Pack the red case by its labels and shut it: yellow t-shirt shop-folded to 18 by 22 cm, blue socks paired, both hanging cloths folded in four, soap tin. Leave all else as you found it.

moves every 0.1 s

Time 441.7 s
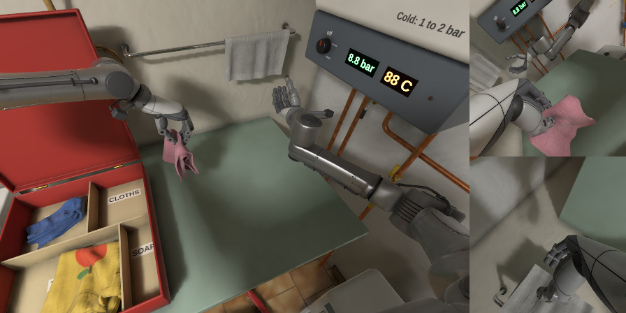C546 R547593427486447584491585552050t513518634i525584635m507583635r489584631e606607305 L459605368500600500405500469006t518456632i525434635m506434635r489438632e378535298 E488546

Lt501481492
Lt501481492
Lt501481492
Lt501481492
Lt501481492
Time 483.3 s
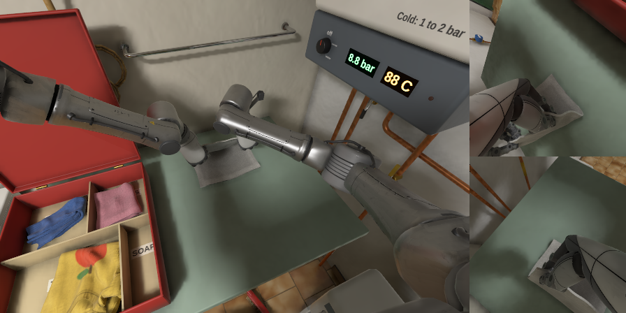C546 R512636404489569571540569439000t517540635i524553635m509553636r489552632e570595330 L469636386508565575450437560000t517458635i526446636m502447636r488450631e405533314 E488546

R506511488498501499500t504534484 L505511487498500499500t504468485
R506512488498501499500t504534484 L505511487498500499500t504468485
R506511488497501499500t504534484 L505512488498501499500t504468485
R505512488497500498500t504534484 L504513489497501498500t504468485
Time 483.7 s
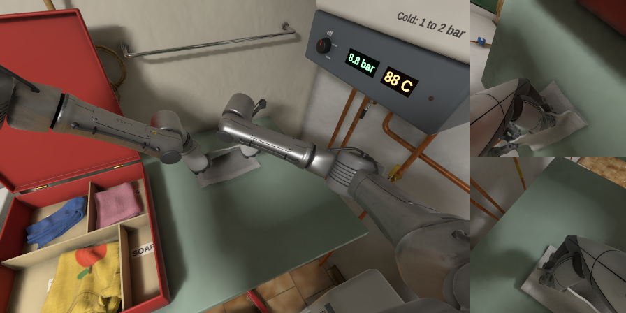C546 R514641399491572569540566437000t517540635i524553635m509553636r489552632e572599327 L471642381510568573450440562000t517458635i526446636m502447636r488450631e406536314 E488546

R505513489497500498500t504534484 L504513489497500498500t504468485
R504513490497501498500t504534484 L504512490497500499500t504468485
R504513490496501499500t504534484 L503512490497500499500t504468485
R504513491496500499500t504534484 L503512491497500498500t504468485
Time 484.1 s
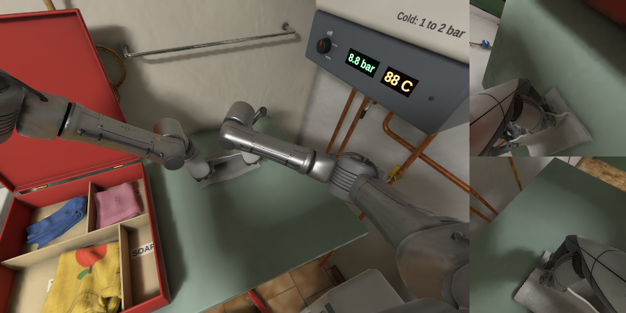C546 R516647395493575566541562433000t517540635i524553635m509553636r489552632e573601326 L473648377511571570448444565000t517458635i526446636m502447636r488450631e406541315 E488546

R504511493497500499500t504534484 L503511492497500498500t504468485e504510502
R502508495498500499500t504534484 L502508494497500499500t504468485e503508501
R501505496498500499500t504534484 L501505496t504468485
Rt504534484 Lt504468485
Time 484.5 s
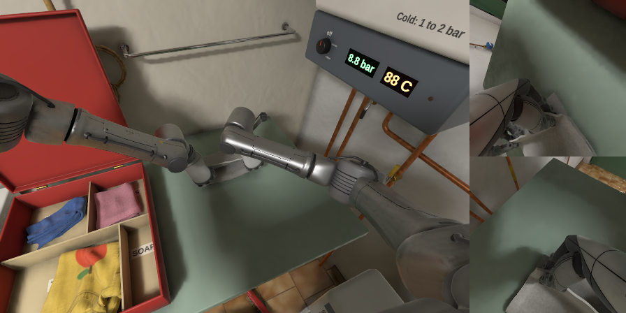C546 R517652393494578563542559431000t517540635i524553635m509553636r489552632e573602325 L474652375513573567448448567000t517458635i526446636m502447636r488450631e407544315 E488546

Rt504534484 Lt504468485
Rt504534484 Lt504468485
Rt504534484 Lt504468485
Rt504534484 Lt504468485
Rt504534484 Lt504468485
R501499500t504534484 Lt504468485
Rt504534484 Lt504468485
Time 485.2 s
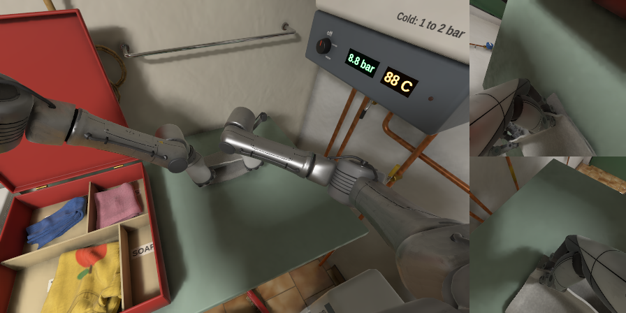C546 R518652393494578562542559431000t517540635i524553635m509553636r489552632e573602325 L474652375513573567448448567000t517458635i526446636m502447636r488450631e407544315 E488546

Rt504534484 Lt504468485
Rt504534484 Lt504468485
Rt504534484 Lt504468485
Rt504534485 Lt504468485
R500498500t503526489i498488494m497493495r500502500 L499498498t503476489i495513494m504506495r500496500
Rt502515495i500497498m498498497r500503500 L498497499t501487496i497505498m504502498
R499497501t500503499i501508501m499506499r500508500 L498497500t500500499i500493501m503495499r500495500
R498496501t501504500i498503500m499503499r500504500 L498497500t500499500i501498499m501498499r500496500
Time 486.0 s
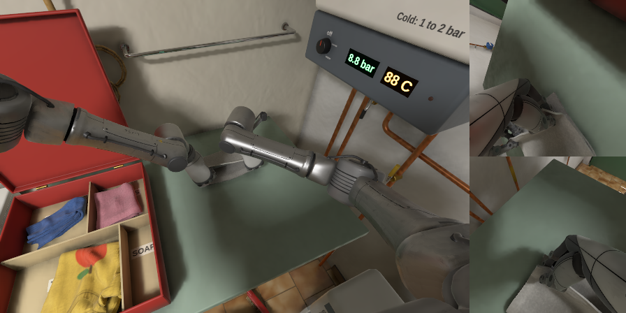C546 R518652394494578562542558431000t517541635i526557636m507556636r489555631e573602325 L473652376513573567448448567000t517457635i525443636m506444637r488445631e406543315 E488546

R498496500t500500499i498505499m499505499r500506500 L498497499t500502500i500496499m501495498r500493500
R499497498t499495500i498506499m499508500r500507500 L499497498t499506500i500493498m501492498r500491500
R501498495t498490499i499511498m499512499r500509500 L501498495t498511499i499489497m501488498r500491500
R503498492t498490500i500510499m500509500r500509500e506498500 L503499491i500491499m500491500r500491500
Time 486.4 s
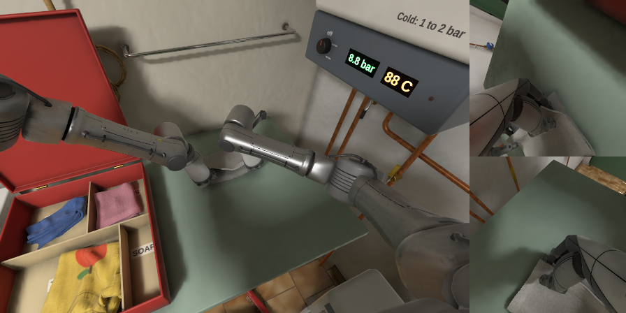C546 R517651393494578562542558431011t516538634i524565635m506565635r489564631e573602325 L473651375513573567448448567011t516462634i525435634m507435634r488436631e406543315 E488546

R505499489t499494500i501505500m500504500e510496501 L505499488t499505500i500496501m500496501
R506499487t500498500i501500501e511496501 L506499486r500497500
R506499485e513494501 L506498485
R506498484e514489503 L506498484
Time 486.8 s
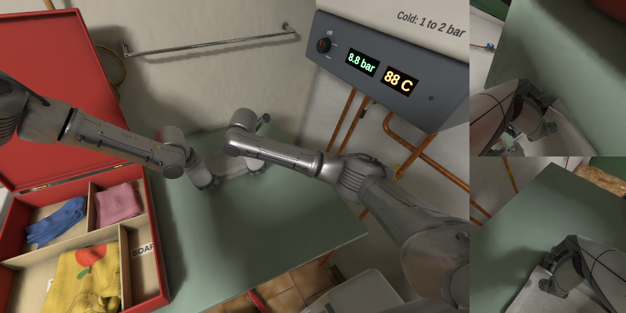C546 R520650388494578563542559431021t516532634i525569635m506569635r489569631e579600325 L475651370513573567448448567021t516468634i525431635m507431635r488431631e406541315 E488546

R506497484e515487503 L506497483
R506496485e513487503 L506497483
R505493486e511490502 L506494485
R505489488500500500500t500498500i500503500m500502500r500503500e511489503 L505490487t500502500i500498500m500498500r500498500
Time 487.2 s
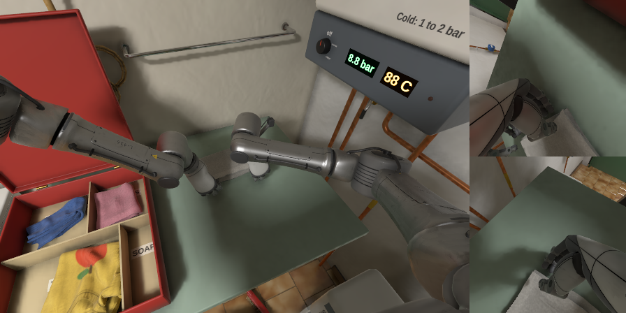C546 R522649382494578563542559431021t516532634i525569635m506569635r489569631e586595326 L478649364513573567448448567020t516468634i525431635m507431635r488431631e404541314 E488546

R507481491503499501500t499495500i500505500m500505500r500505500e515487502 L504482489t499505500i500494500m500495500r500494500
R509472494507498503500t500498500i500502500m500502500r500502500e520488498 L503475490t500502500i500498500m500498500r500498500
R511469499510497505500t499496500i500504500m500504500r500504500 L502471493t499504500i500496500m500497500r500496500
R513471503512496506500t499494500i500506500m500506500r500506500 L501471497t499505500i500495500m500495500r500495500
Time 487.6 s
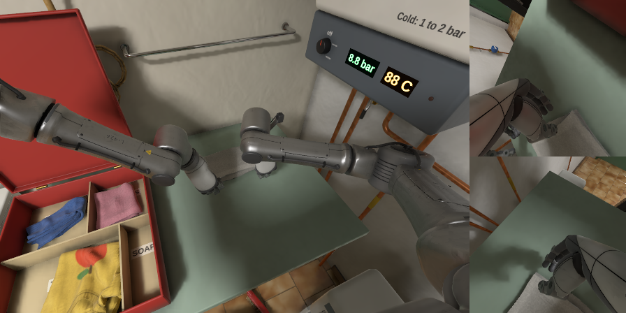C546 R525639380489571569542567438028t515529634i525572635m506573635r489573631e595590325 L479640361513573567448447567027t515471634i525428635m507428635r488427631e401534312 E488546

R514475508512496506500 L500474500t499509500i500491500m500491500r500491500e505474498
R515479511512496506500 L499477502t498509500i500491500m500490500r500491500e506476498
R513484512510497505500 L498480503t499507500
R510489509507498503500 L498485502
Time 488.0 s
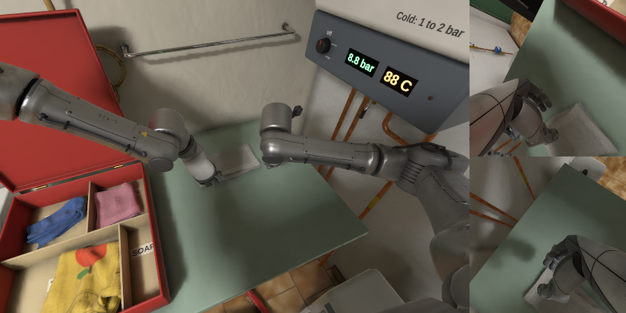C546 R531629385479557579538579453039t514523634i525578635m506579635r489579631e605586320 L478630362513573567448448567047t513481634i525418635m507417635r488417631e402524311 E488546

R505494505504499502500 L498492500
hold
R499499499
hold
hold
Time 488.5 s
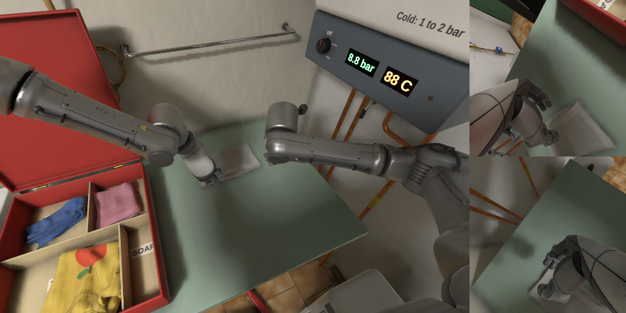C546 R532628387478554581537582456040t514523634i525578635m506579635r489579631e607586319 L478628362513573567448448567049t513482634i525417635m507416635r488416631e402522311 E488546

hold
R499499498
L500500499
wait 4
R499498500501502501500
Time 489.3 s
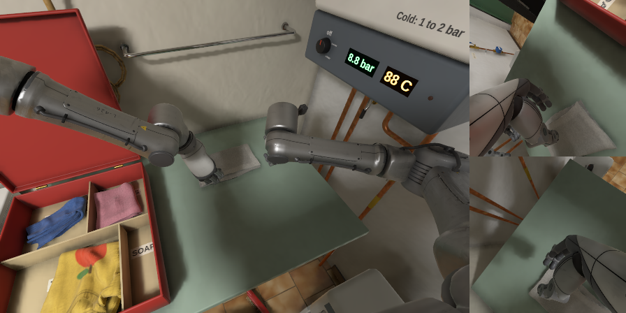C546 R532628387478554581537582456040t514523634i525578635m506579635r489579631e607586319 L478628363513573567448448567049t513482634i525417635m507416635r488416631e402523311 E488546

R500498502502505504500
R501498503503508506500
R502497505505512509500e500505497
R502496507506515512500e501505496
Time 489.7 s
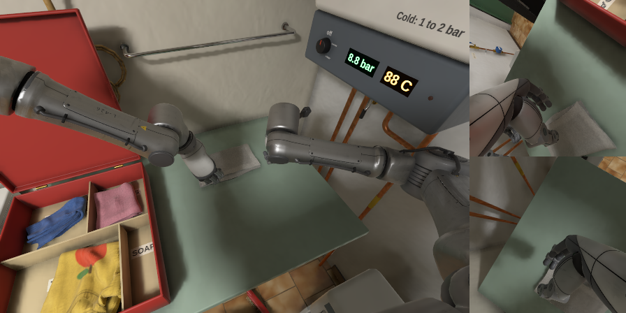C546 R533627389483549586525586456040t514523634i525578635m506579635r489579631e608588318 L478628363513573567448448567049t513482634i525417635m507416635r488416631e402523311 E488546

R503496508507518515500e501507495
R504496509507521517500e502509494
R505495510508523520500e502510493
R506494511508525523500e503511491
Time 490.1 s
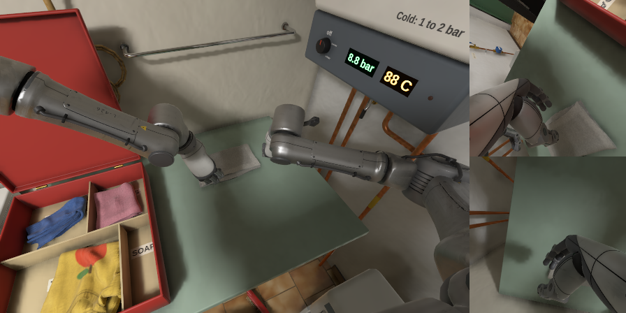C546 R536625394500537593489592463040t514523634i525578635m506579635r489579631e609591315 L478628363513573567448448567049t513482634i525417635m507416635r488416631e402523311 E488546

R507494511509526526500e503512490
R507494510509527529500e504512489
R508494509508528531500e504513488
R508494509508527533500e504514486 L499499498
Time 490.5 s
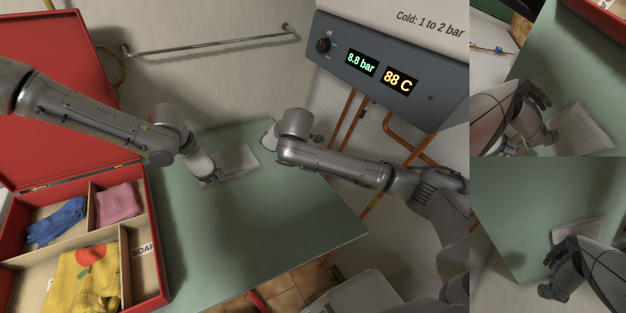C546 R540622399525531592441580488040t514523634i525578635m506579635r489579631e611596310 L478628363513573567448448567049t513482634i525417635m507416635r488416631e402522311 E488546

R509494508508526535500e505514485
R508493507507525536500e505513485
R508493506506523537500e505513484
R507493505506521538500e505513483
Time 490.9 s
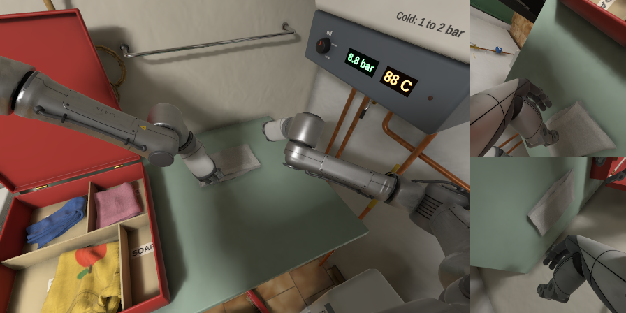C546 R545621402539540583411539524040t514523634i525578635m506579635r489579631e613602303 L478628363513573567448448567049t513482634i525417635m507416635r488416631e402522311 E488546

R506493504506519539500e506513482
R506492502505516538500e505512482
R505492500504513537500e505512482
R504492499503510536500e504511483
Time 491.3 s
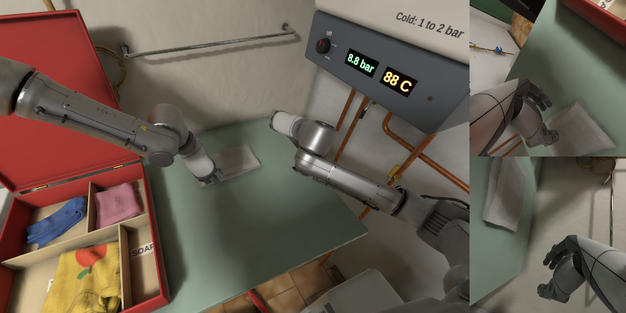C546 R547618404532556576414484548040t514523634i525578635m506579635r489579631e616607296 L478628363513573567448448567049t513482634i525417635m507416635r488416631e402523311 E488546

R503493497502508535500e504511483
R503493496501507533500e503510483
R502493494501505531500e503509484
R502494493500503528500e503508485
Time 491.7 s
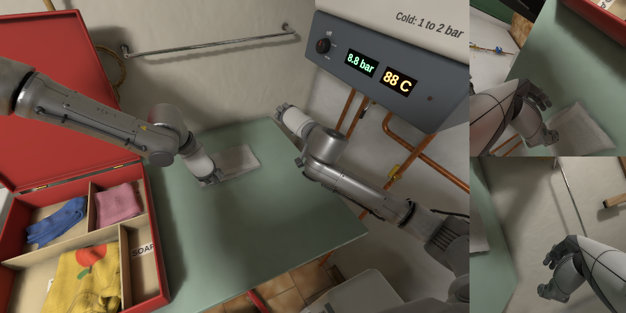C546 R548616402509565575437445555040t514523634i525578635m506579635r489579631e618610288 L478628363513573567448448567049t513482634i525417635m507416635r488416631e402523311 E488546

R502495492499501525500e502508486
R501496492498500523500e502507487
R501497492498500521500e501506489
R501497492498500518500e501505490
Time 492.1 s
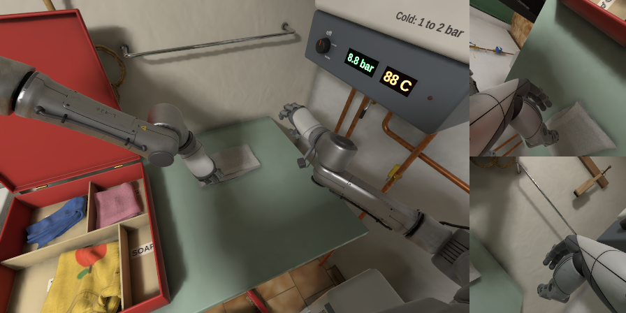C546 R548614399486566574460428557040t514523634i525578635m506579635r489579631e620613282 L478628363513573567448448567049t513482634i525417635m507416635r488416631e402523311 E488546

R500498492498499514500e500504492
R500498493498499512500e500504494
R500499494498499509500e500503495
R500499496499499506500e499502498
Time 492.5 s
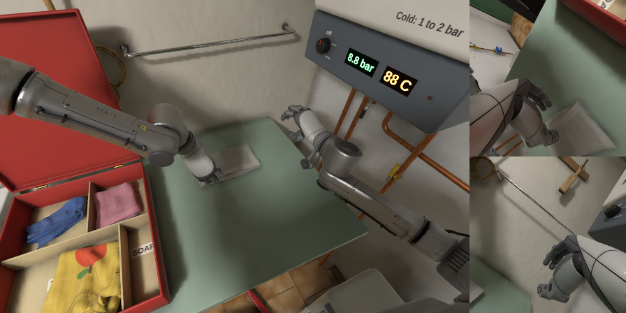C546 R547614397473565571473424559040t514523634i525578635m506579635r489579631e621614278 L478628363513573567448448567049t513482634i525417635m507416635r488416631e402523311 E488546

R499499497500499504500e499501500
R499499498e499501501
R499499499500500500500e498501502
hold
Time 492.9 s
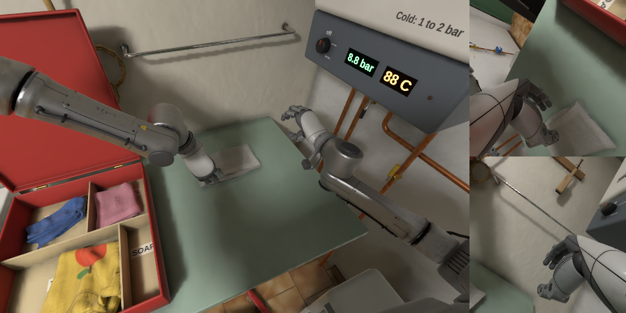C546 R547614396471564571476423559040t514523634i525578635m506579635r489579631e621614278 L478628363513573567448448567049t513482634i525417635m507416635r488416631e402523311 E488546

hold
L501499501497494499500t500501500i500499500r500499500
L502499503494488498500t499504500i500495500m499496500r500495500
L503499504492486497500t499506500i500494500m499494500r500494500
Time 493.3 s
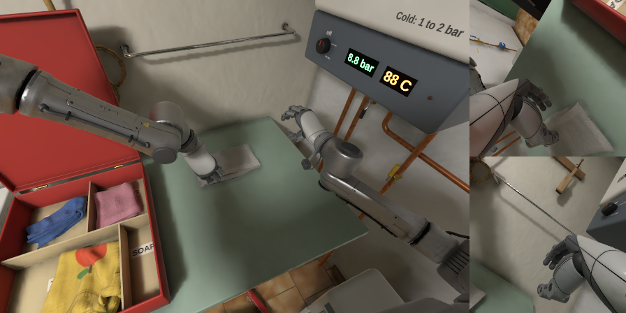C546 R547614396471564571475423559040t514523634i525578635m506579635r489579631e621614278 L479628364508576565441451565051t513483634i525415635m507415635r488415631e403523311 E488546

L503498505492486497500
L503498506492486497500
R499498498 L504498506492486497500e509504505
L504498506493486497500e510503505
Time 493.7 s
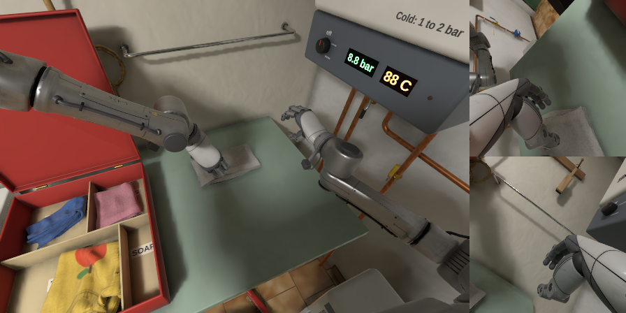C546 R547614396471564571475423560040t514523634i525578635m506579635r489579631e621614277 L480628366499583555427462556061t512488634i525411635m506410635r488410631e406524313 E488546

L504498507493486498500
L504499508492486498500
L504498508492486497500
L503498509493486497500
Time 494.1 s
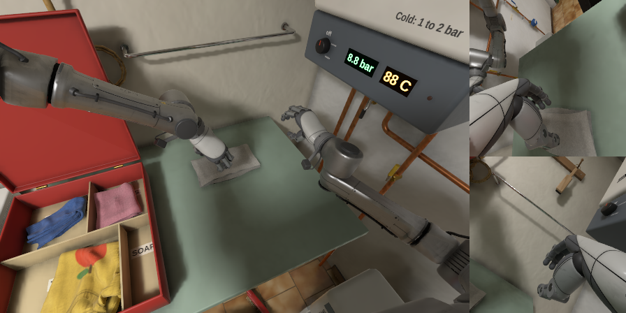C546 R547614396471564571475423560040t514523634i525578635m506579635r489579631e621614277 L482628370491590544415471543061t512488634i525411635m506410635r488410631e409527314 E488546

L503499509493486497500
L504499509492486498500
L505498509492486498500
L505498510493486497500e511508505
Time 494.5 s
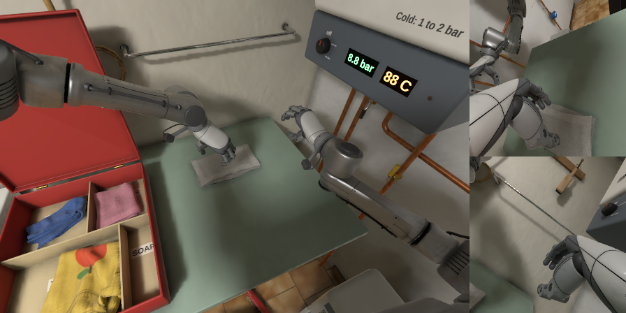C546 R547614396471564571475423559040t514523634i525578635m506579635r489579631e621614277 L483628374486594530406478527061t512488634i525411635m506410635r488410631e412530316 E488546

L504499510493485497500
L503499510494485496500
L504501510495486495500
L504504511496486495500
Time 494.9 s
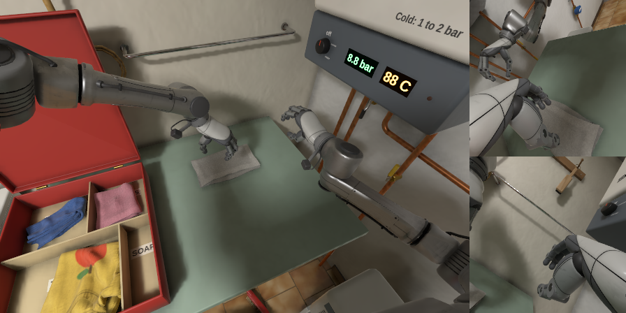C546 R547614396471564571475423559040t514523634i525578635m506579635r489579631e621614277 L486629378487598518401485508061t512488634i525411635m506410635r488410631e415533318 E488546

L504508511496485494500
L504512512496485494500e510515504
L505515513497486494500e511518504
L505517513497486494500
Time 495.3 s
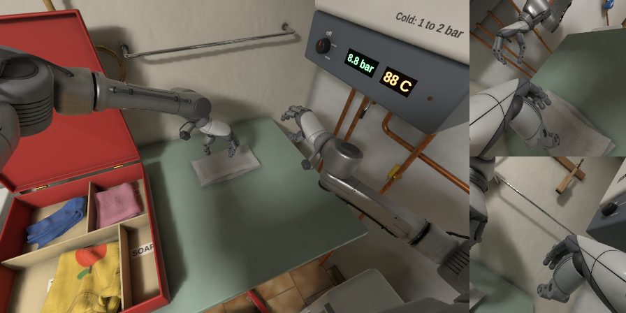C546 R547614396471564571475423560040t514523634i525578635m506579635r489579631e621614277 L488634384492599509401493487061t512488634i525411635m506410635r488410631e418539319 E488546

L506519513497485494500
L505519514497486494500
L505519512498487495500
L504515509499489496500
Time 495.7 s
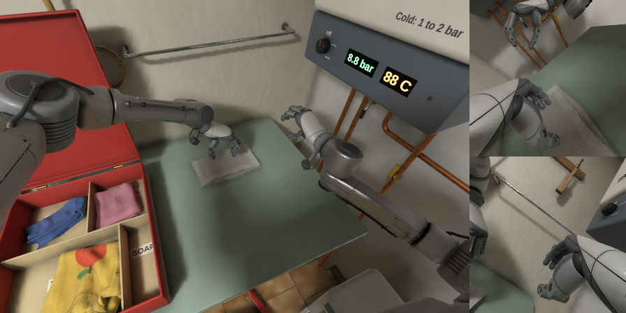C546 R547614396471564571475423560040t514523634i525578635m506579635r489579631e621614277 L491643390499600502406500466061t512488634i525411635m506410635r488410631e423548320 E488546

L503510506499492497500
L501505503500496498500
hold
hold
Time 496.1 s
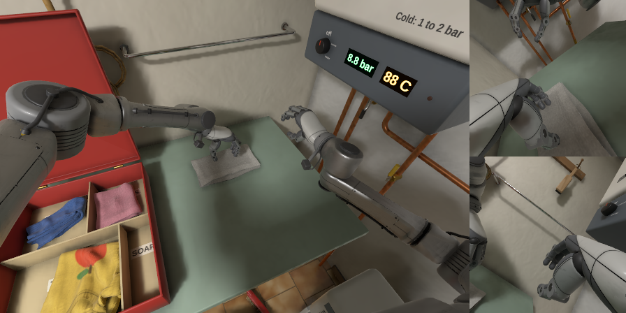C546 R547614396471564571475423559040t514523634i525578635m506579635r489579631e621614277 L492646392502600501409502459061t512488634i525411635m506410635r488410631e424552320 E488546

hold
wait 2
L500498498
hold
L499498499
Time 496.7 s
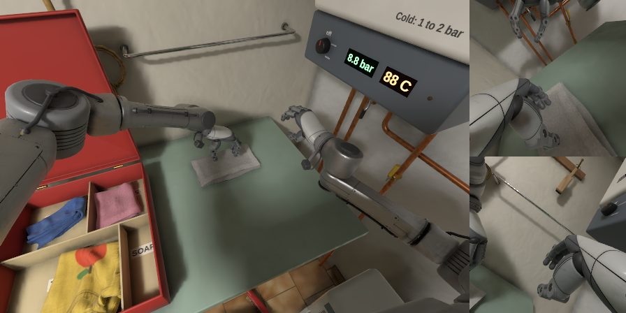C546 R547614396471564571475423559040t514523634i525578635m506579635r489579631e621614277 L492646392502600501409502460061t512488634i525411635m506410635r488410631e424551320 E488546

hold
hold
L500506498
L500513498e507515500
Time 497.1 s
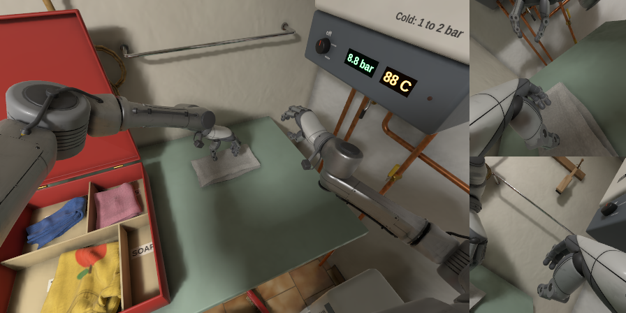C546 R547614396471564571475423559040t514523634i525578635m506579635r489579631e621614277 L492647392502600502409503460061t512488634i525411635m506410635r488410631e425553320 E488546

L500516498e508517500
L500515498e506518499
L499511498e505514499
L499505499
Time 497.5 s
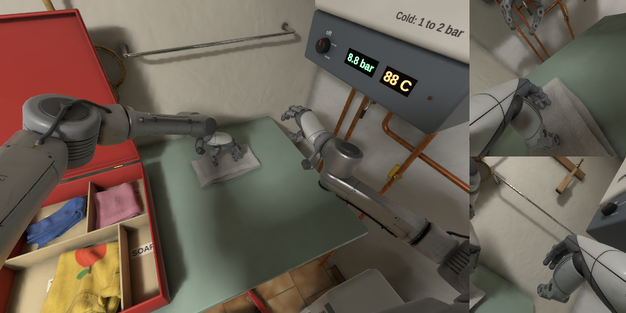C546 R547614396471564571475423560040t514523634i525578635m506579635r489579631e621614277 L492653392502600501409502460061t512488634i525411635m506410635r488410631e426558320 E488546

L499504498
L499504498
L500505498
L500505498
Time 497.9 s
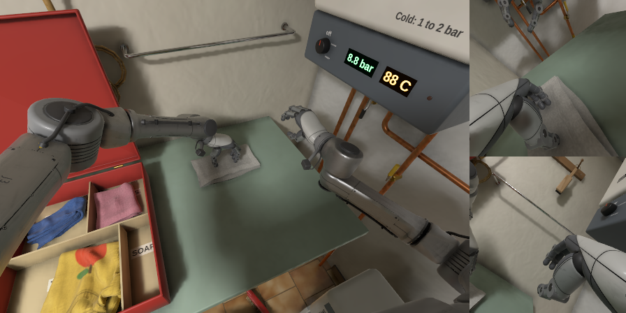C546 R547614396471564571475423559040t514523634i525578635m506579635r489579631e621614278 L492655392502600502409503459061t512488634i525411635m506410635r488410631e427559320 E488546

Lm501500500
Lt501496500i500503501m501503501r500503500
Lt501493499i500504500m500501500r500506500
L499504498t501482498i499509499m500504499
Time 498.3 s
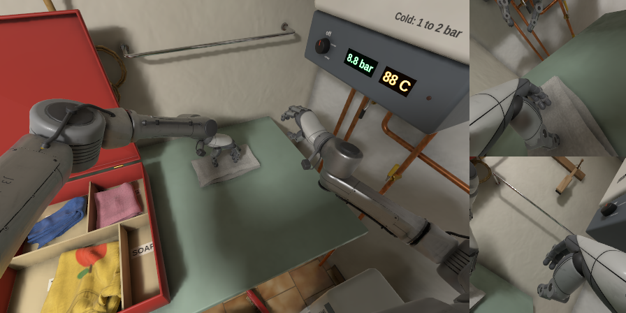C546 R547614397471564571475423559040t514523634i525578635m506579635r489579631e621614278 L492655393502600502409502459060t512487634i525412636m507411635r488413631e427560320 E488546

Lt502473496i499514498m500506499
Lt502473495i499515498m500508499r500503500
Lt501481496i499513499m500508500r500505500
Lt500490498i500510499m500508500r500508500
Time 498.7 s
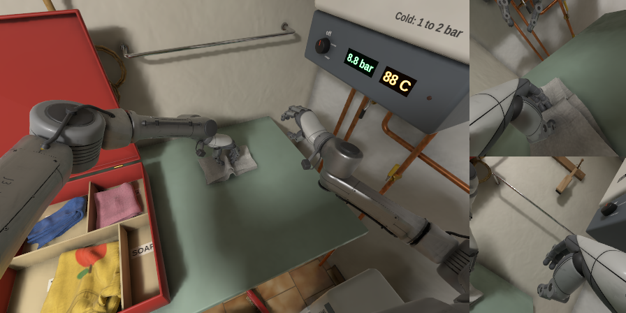C546 R547614396471564571475423559040t514523634i525578635m506579635r489579631e621614278 L492655393502600502409503460024t517461630i524424634m506418634r488418631e427560320 E488546

Lt498500501i500506500r500508500
Lt498503502i500503500r500505500
Lt497509503i500498501m500500501r500501500
Lt497515503i500495501m500498501r500497500
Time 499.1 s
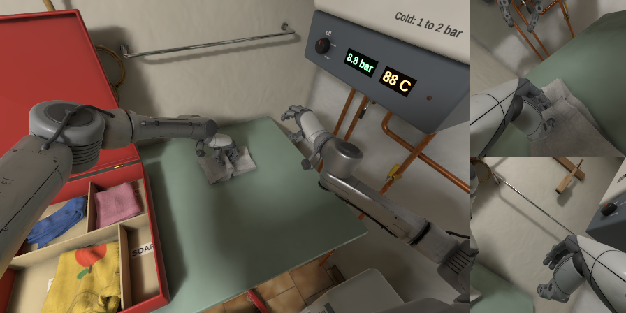C546 R547614396471564571475423559040t514523634i525578635m506579635r489579631e621614278 L492655393503600502409503459020t517461631i524428634m507423634r488425631e427560320 E488546

Lt497516503i501494501r500496500
Lt497515502i501493501m500498501
Lt498513502i501493501
L499504498499500500500t498512501i501494501m500498501
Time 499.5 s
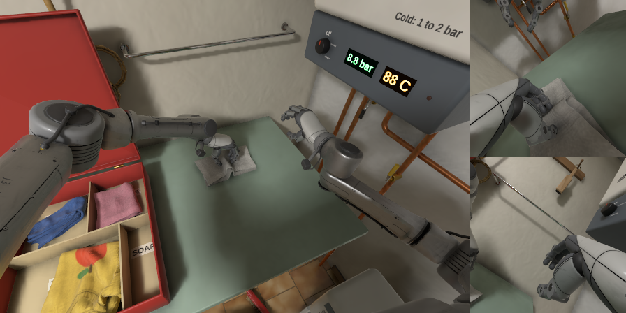C546 R547614397471564571475423559040t514523634i525578635m506579635r489579631e621614278 L492655393502600502409503459035t515474633i525423635m507422635r488421631e427560320 E488546

Lt498510501i501494501
L499504497t499502501i500498501r500503500
Lt501491499i499504500m500501500r500505500
Lt502481496i499510498m500504499
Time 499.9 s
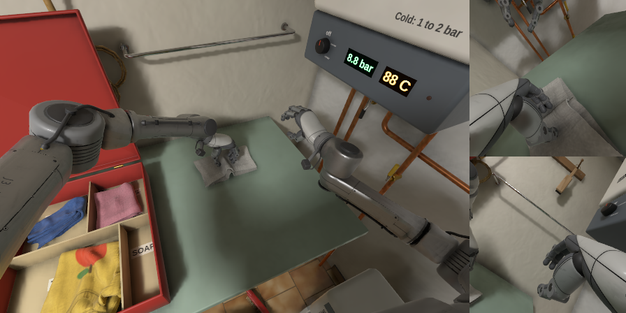C546 R547614397471564571475423559040t514523634i525578635m506579635r489579631e621614278 L492655393502600501409503459039t514476634i525421636m507422635r488423631e427560320 E488546

Lt502473493i499515497m500507499
Lt502478494i499513497m500507499r500502500
Lt500486496i499510498m500506499r500503500
Lt500490497i499509498m500506499r500504500
